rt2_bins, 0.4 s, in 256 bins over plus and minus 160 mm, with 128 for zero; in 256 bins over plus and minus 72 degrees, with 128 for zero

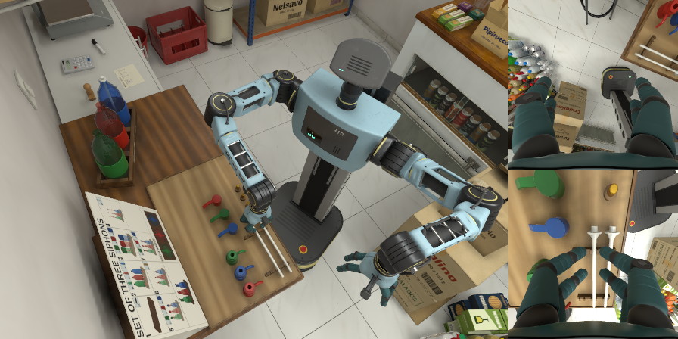R 459 -16 89, -1 -2 -100, -94 34 0, 17, tips 19 -17 131, 19 16 131, -19 17 131, -19 -17 131. L 465 348 289, 0 0 -100, 0 -100 0, 112, tips 19 66 131, 19 -66 131, -19 -66 131, -19 66 131. Base. Camera 867 230 1165, -45 -31 -84, -64 76 7

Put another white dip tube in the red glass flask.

0 128 129 127 128 128 128 215 128 128 128 128 128 128 128 128 128 128 128 128 128 128 128 128 128 128 0 128 128 128 128 128 128 128 128 128 128 128 128 128 128 128
